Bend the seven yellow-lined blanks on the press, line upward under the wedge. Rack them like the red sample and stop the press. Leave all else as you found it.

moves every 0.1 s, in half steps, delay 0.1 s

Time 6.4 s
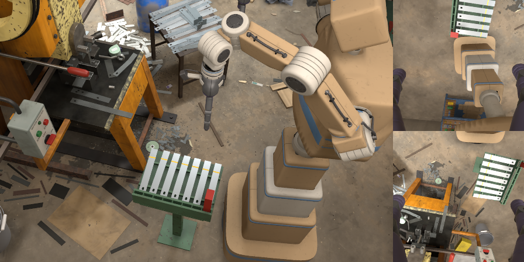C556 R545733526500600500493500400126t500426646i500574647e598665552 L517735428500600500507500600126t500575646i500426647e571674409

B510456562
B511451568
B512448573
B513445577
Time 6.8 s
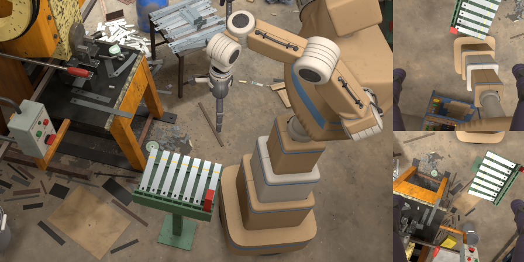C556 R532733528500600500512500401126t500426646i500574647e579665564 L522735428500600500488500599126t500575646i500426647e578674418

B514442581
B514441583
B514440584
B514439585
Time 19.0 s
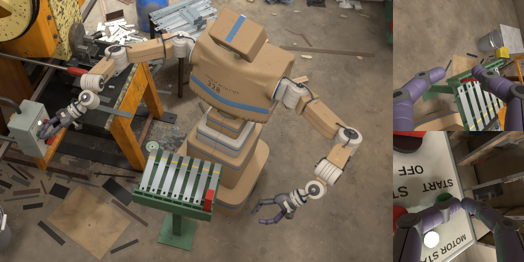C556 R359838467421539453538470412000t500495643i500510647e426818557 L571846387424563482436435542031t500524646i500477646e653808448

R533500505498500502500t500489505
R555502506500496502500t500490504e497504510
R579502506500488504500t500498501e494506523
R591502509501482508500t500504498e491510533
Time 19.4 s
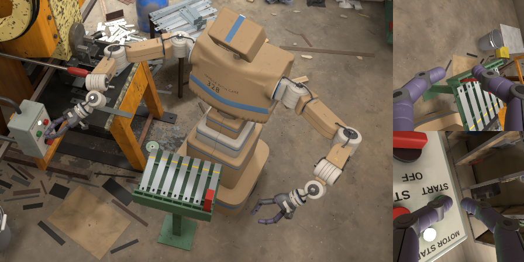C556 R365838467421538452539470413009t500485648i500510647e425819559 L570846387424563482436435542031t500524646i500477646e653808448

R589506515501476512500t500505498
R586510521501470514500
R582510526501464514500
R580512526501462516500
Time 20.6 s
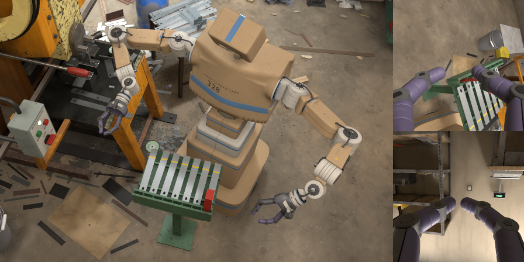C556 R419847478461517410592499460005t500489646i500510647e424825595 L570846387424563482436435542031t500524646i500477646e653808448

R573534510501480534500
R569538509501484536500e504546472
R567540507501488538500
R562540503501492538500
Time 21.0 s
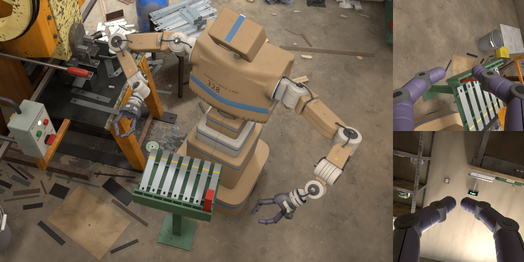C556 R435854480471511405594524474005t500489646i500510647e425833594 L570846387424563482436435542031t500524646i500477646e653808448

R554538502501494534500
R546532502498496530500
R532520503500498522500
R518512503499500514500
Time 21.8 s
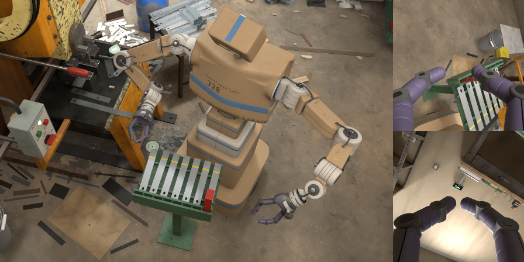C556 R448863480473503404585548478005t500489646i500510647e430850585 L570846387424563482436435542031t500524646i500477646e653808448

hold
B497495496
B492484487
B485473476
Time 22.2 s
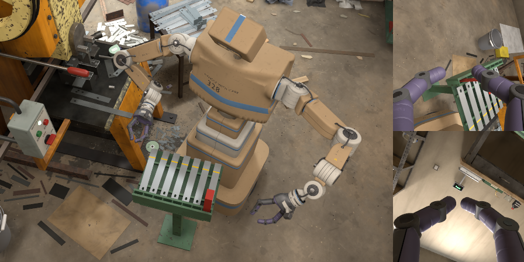C556 R447863482472503404585548477005t500489646i500510647e430850586 L569847388424563483437435542031t500524646i500477646e652808448

B478462465
B473455458
L500498504 B469449453
B468448450
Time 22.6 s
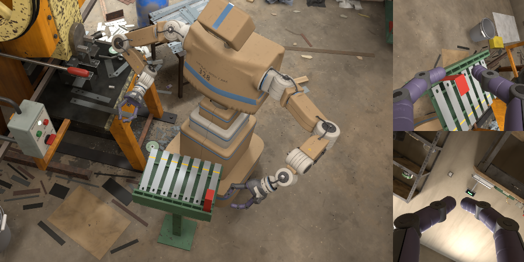C556 R430863512462503408582548468005t500489646i500510647e425850614 L541846405423563491442435549031t500524646i500477646e634808455

B469450452
R502498500 B473455458
B477461464
R470514506500500498500 B485471474
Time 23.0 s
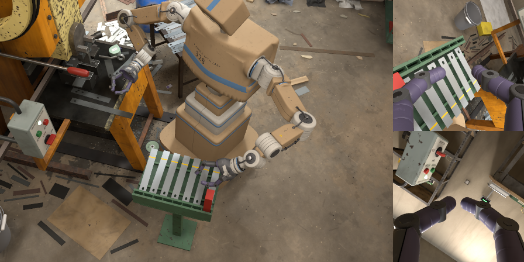C556 R418862550450503413576549458005t500489646i500510647e423849654 L513846430422562501449435556031t500524646i500477646e607808467

B492485487
hold
hold
hold
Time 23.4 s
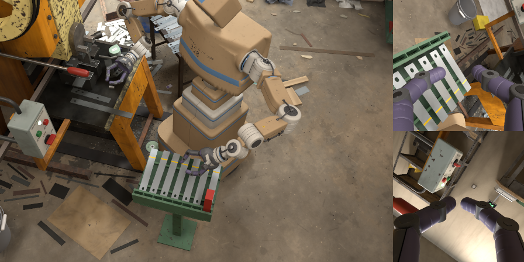C556 R412863561447503415575548455005t500489646i500510647e423849669 L503846438422563504451435558031t500524646i500476646e596808473

hold
hold
hold
hold
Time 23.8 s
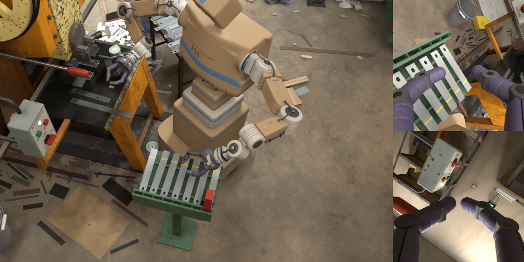C556 R412863561447503415575548455005t500489646i500510647e423849669 L504846438422563504451435558031t500524646i500476646e597808472

hold
hold
hold
hold
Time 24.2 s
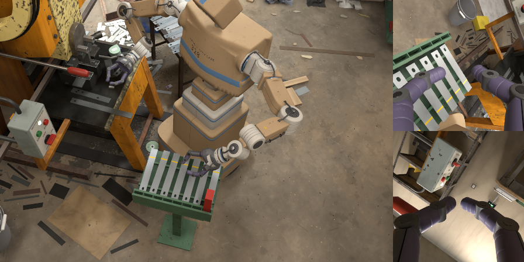C556 R412863561447503415575548455005t500489646i500510647e423849668 L504846438422563504451435558031t500524646i500476646e597808472

hold
hold
hold
hold
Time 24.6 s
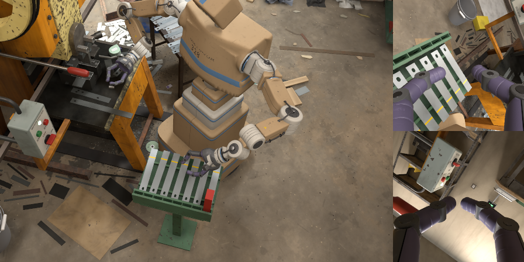C556 R412863561447503415575548455005t500489646i500510647e423849668 L504846438422563504451435558031t500524646i500476646e597808472

Ri500501500
R498510494502500498500t500488500i500513500 L494506506500498502500
R501516484504502494500t500482500i500519500 L489514515502496506500
R507528467507504489500 L482526528507490509500
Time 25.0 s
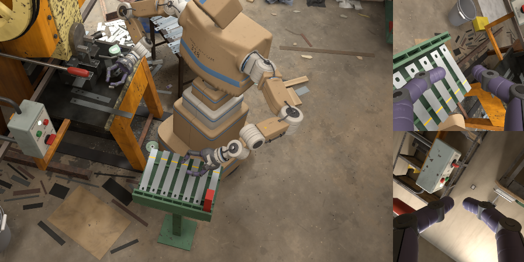C556 R413864560447505415576548456017t500483647i500516647e423849668 L503847438421562503451435558031t500524646i500476646e598808472

R512540453511506487500 L475534538509486515500
R519554436515508483500 L466546553512482521500
R522564426516510477500i500501500 L461554563514480525500
R524570418518512474500 L458560572514476529500
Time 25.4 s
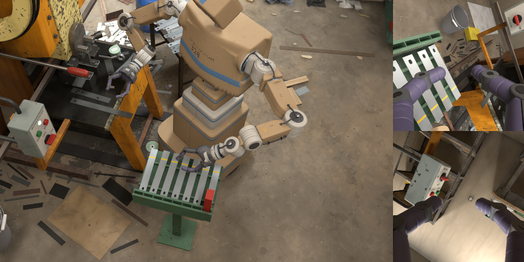C556 R417873549444517419578543455041t500471646i500529647e424857656 L498854447415552498453425547031t500524646i500477646e604815473

R522566418520510476500e529538383 L456560574514476529500
R519556430516508479500e526522402 L456560572516476529500
R514548445513508481500 L454562574516476529500
R509534461509506487500 L456562574517476531500
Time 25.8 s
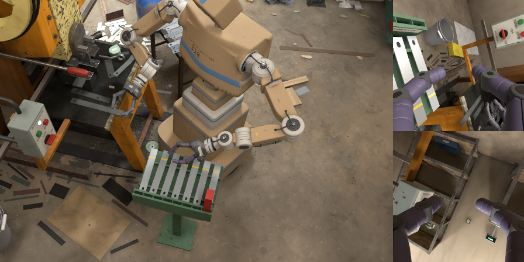C556 R422886533443536426581536454041t500471646i500529647e429864637 L489866462407535487463412531031t500524646i500477646e606825475

R502522478507502491500 L458560572514476529500
L456562574514476529500e445604520
R494506496 L456560572514476529500
L454564572516474529500
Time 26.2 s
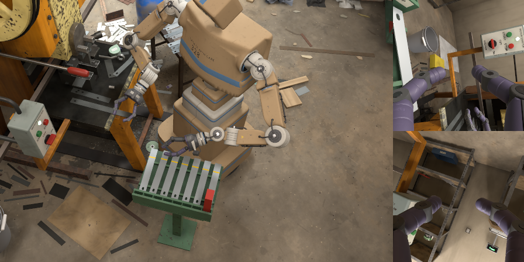C556 R424890530443542429582533454041t500471646i500529647e432867632 L480878477405518474478404515031t500524646i500476646e596844476

L457560568514474527500
L463552561512478525500
L468542551510482521500
L477528534505486514500
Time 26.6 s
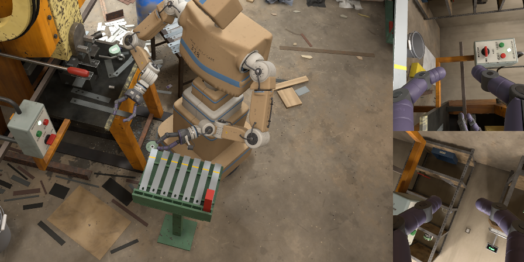C556 R424890529443542429582533454041t500471646i500529647e432867632 L473888489408506462492400503031t500524646i500476646e580869491

L484516521503492508500
L491510511
hold
L496502500500500500500
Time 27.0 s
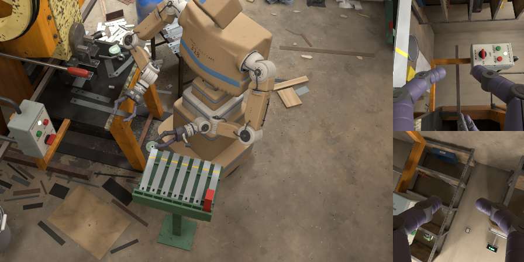C556 R424890529443542429582533454041t500471646i500529647e432867632 L470892494410500456500400500031t500524646i500476646e575876500

hold
hold
hold
R492504499 L496504498
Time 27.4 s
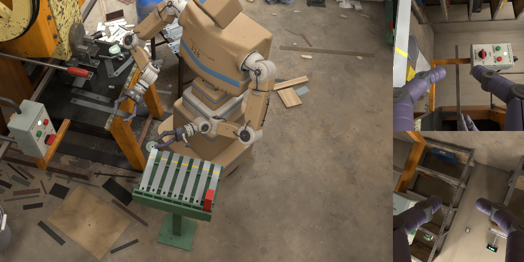C556 R424890529443542429582533454041t500471646i500529647e432867632 L470892494410500456500400500031t500524646i500476646e575876500

R490506497 L494506496
R490508497 L494506496
hold
hold
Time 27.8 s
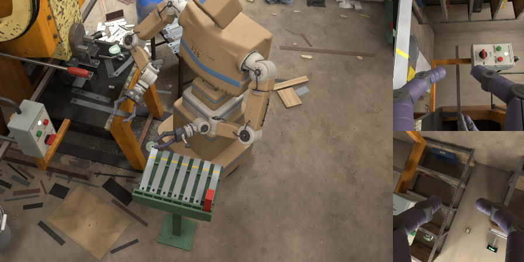C556 R423890529443542429582533454041t500471646i500529647e432867632 L470892493410500456500400500031t500524646i500476646e574876500

hold
hold
hold
hold
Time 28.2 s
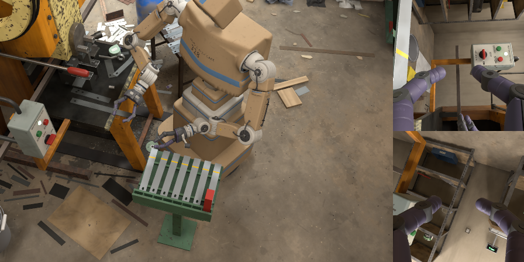C556 R424890529443542429582533454041t500471646i500529647e432867632 L470892493410500456500400500031t500524646i500476646e574876500

hold
hold
hold
hold
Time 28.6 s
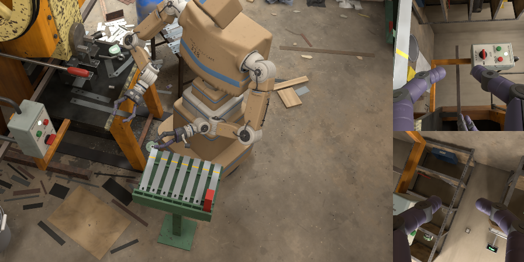C556 R424890529443542429582533454041t500471646i500529647e432867632 L470892493410500456500400500031t500524646i500476646e574876500

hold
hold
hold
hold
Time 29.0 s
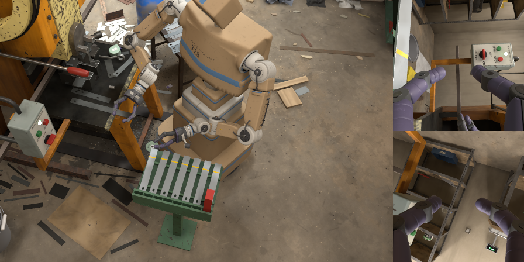C556 R424890529443542429582533454041t500471646i500529647e432867632 L470892493410500456500400500031t500524646i500476646e574876500

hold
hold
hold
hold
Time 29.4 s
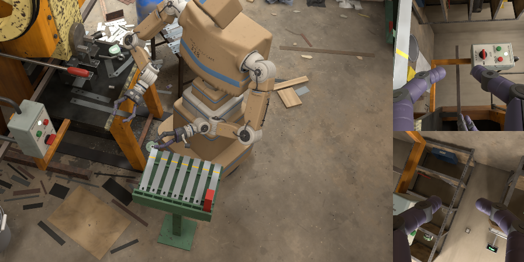C556 R424890529443542429582533454041t500471646i500529647e432867632 L470892493410500456500400500031t500524646i500476646e574876500

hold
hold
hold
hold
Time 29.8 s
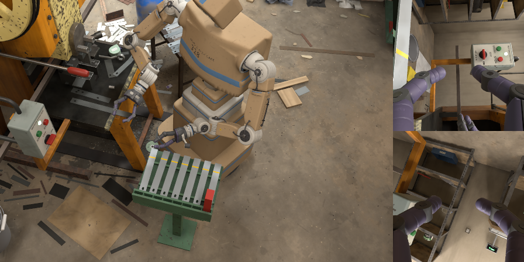C556 R424890529443542429582533454041t500471646i500529647e432867632 L470892493410500456500400500031t500524646i500476646e574876500

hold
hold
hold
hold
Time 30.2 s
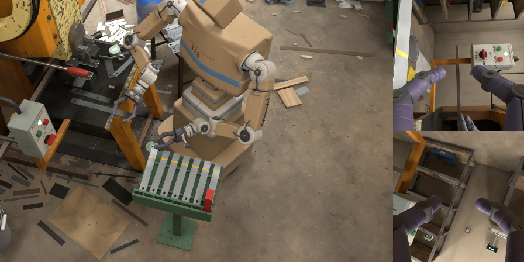C556 R424890529443542429582533454041t500471646i500529647e432867632 L470892493410500456500400500031t500524646i500476646e574876500

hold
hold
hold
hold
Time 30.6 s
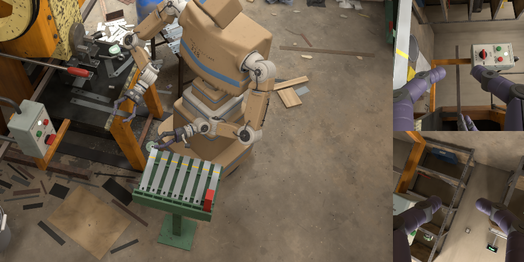C556 R424890529443542429582533454041t500471646i500529647e432867632 L470892493410500456500400500031t500524646i500476646e574876500

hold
L499510512
L502520526502498500500
L505536542502496498500
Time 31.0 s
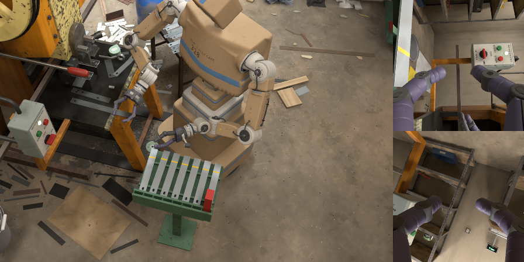C556 R424890529443542429582533454041t500471646i500529647e432867632 L470893495410500456500400500031t500524646i500476646e574877500

L508550550
L505564544500498498500e501524542
L503572532502496498500e497522542
L499564514504490494500
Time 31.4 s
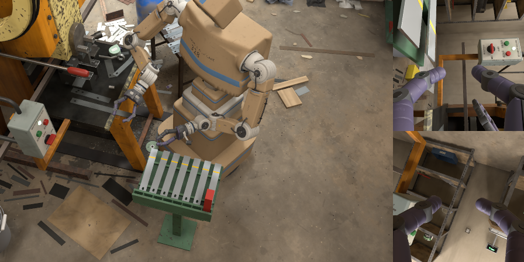C556 R424890529443542429582533454041t500471646i500529647e432867632 L472903503411501454499400499031t500524646i500476646e573882510

L496552498505482492500
L490534481505476490500
L483518465507474489500
L478506454509474489500
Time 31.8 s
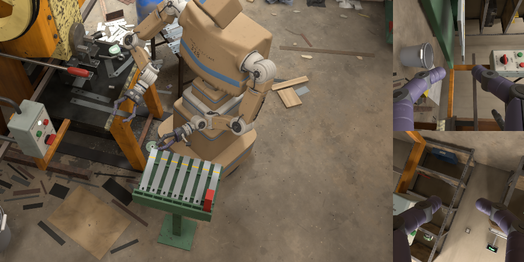C556 R424890529443542429582533454041t500471646i500529647e432867632 L471914502419508443494400495031t500524646i500476646e568886520

L478502448509476489500
L480502455507480491500
L483506465504486494500
L490514479
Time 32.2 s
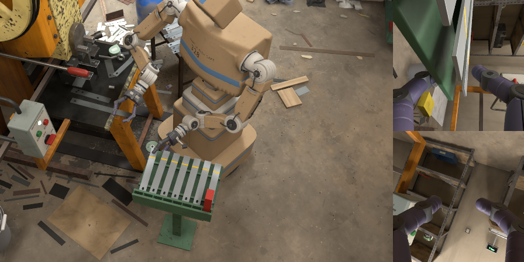C556 R424890529443542429582533454041t500471646i500529647e433867632 L467914492429516431489401488031t500524646i500476646e561885522

L495524490502498498500
L498524496
L498520500
L498516502t500496499
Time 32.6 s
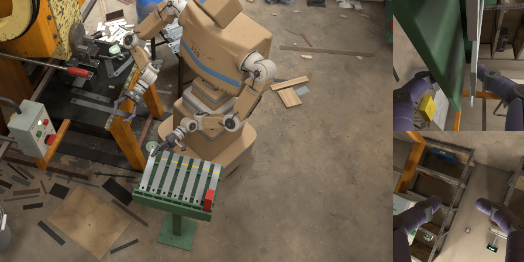C556 R424890529443542429582533454041t500471646i500529647e433867632 L467917490431517430488401488035t500528647i500476646e559885524

L498510506
L499508514t500494499
L502510526
L505512538t500492498
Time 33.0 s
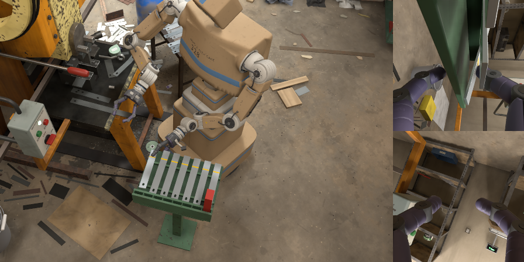C556 R424890529443542429582533454041t500471646i500529647e433867632 L467918492431517430488401487035t500529647i500476646e559885525

L508514546
L506514548500500500500t500491498
L505512544t500491498
L505510534t500491498
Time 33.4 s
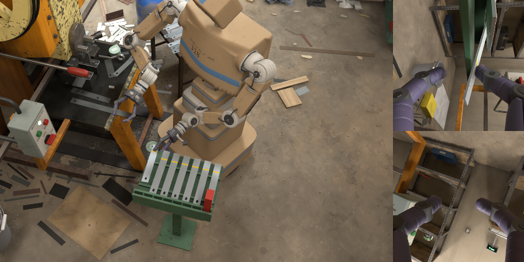C556 R424890529443542429582533454041t500471646i500529647e433867632 L469920501431517430489401488034t500527646i500476646e559886531

L504506522t500491498
L501492512500504500500
L498476504498506500500t500492498
L498478502
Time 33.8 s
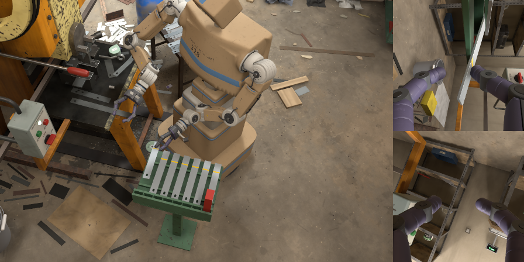C556 R424890529443542429582533454041t500471646i500529647e433867632 L470919504430517431488401488027t500520645i500476646e560887534

Lt500503500
Lt500506501
hold
Lt500504501
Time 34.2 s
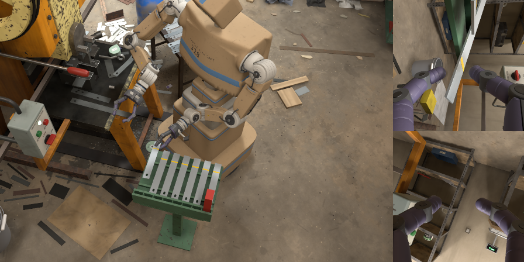C556 R424890529443542429582533454041t500471646i500529647e433867632 L470916504429516431488401489029t500522645i500476646e561887531

hold
hold
L498504498498510504500t500496500i500505500
L498504496495518508500
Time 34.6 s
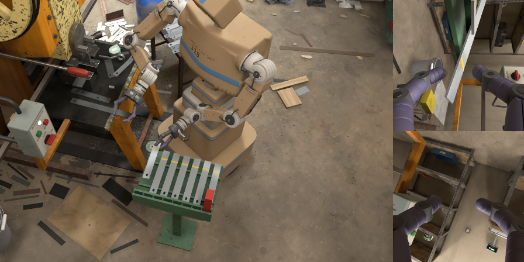C556 R424890529443542429582533454041t500471646i500529647e433867632 L470916505428516432489401489031t500524646i500477646e561887531

L498502494493524511500t500496500i500505500
L496502494491528511500t500496500i500505500
L496502494491530511500t500496500i500505500
L498504494493528511500t500496500i500505500
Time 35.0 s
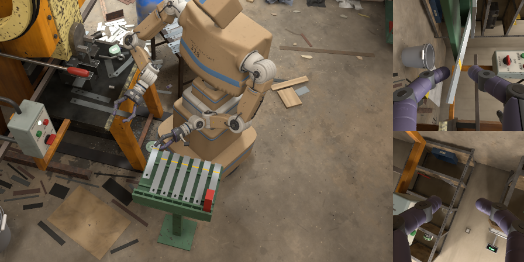C556 R424890529443542429582533454041t500471646i500529647e433867632 L469916504417506445495400496019t500519646i500483647e566886523

L498504496495522508500t500496500i500505500
L498504496496516506500t500496500i500505500
L498504498498510502500t500496500i500505500
Lt500496500i500505500
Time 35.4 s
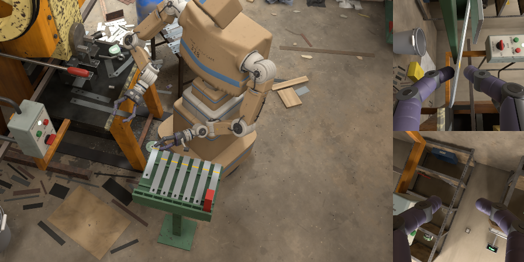C556 R424890529443542429582533454041t500471646i500529647e432867632 L469916503409500458500400500009t500514646i500488647e569885517

Lt500496500i500505500
Lt500496500i500505500
Lt500496500i500504500
L498500500t500495498i500509496
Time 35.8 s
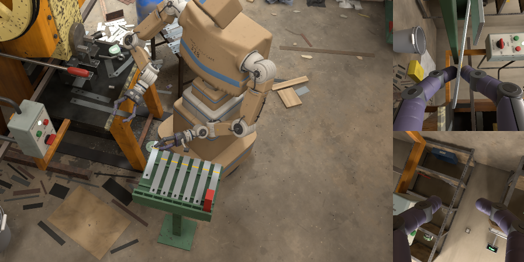C556 R424890529443542429582533454041t500471646i500529647e432867632 L469916503409500459500400500001t500510646i500492647e570885516

L496494500t500485492i500525485
L496484500t500475484i500537472
L496466500t500473482i500540469
L496450500
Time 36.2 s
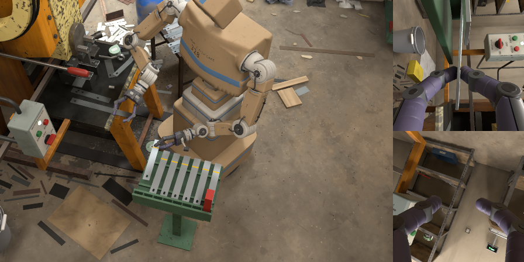C556 R424890529443542429582533454041t500471646i500529647e432867632 L469913503409500458500400500000t500507645i500495646e570884515

L492432499502504500500
L486420495502508502500
L477416492504516504500i500539471
L469424490508522503500
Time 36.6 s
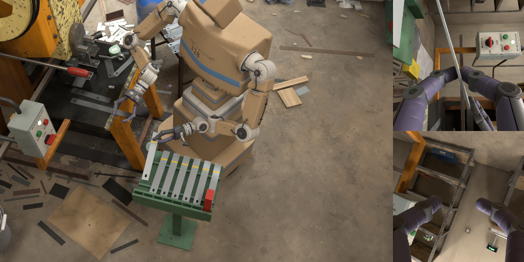C556 R424890529443542429582533454041t500471646i500529647e432867632 L467898503407501462500400498000t500507645i500495646e572880506

L463432485512528503500e512436419
L456438481514532503500
L456446477518532501500
L454448476524528498500
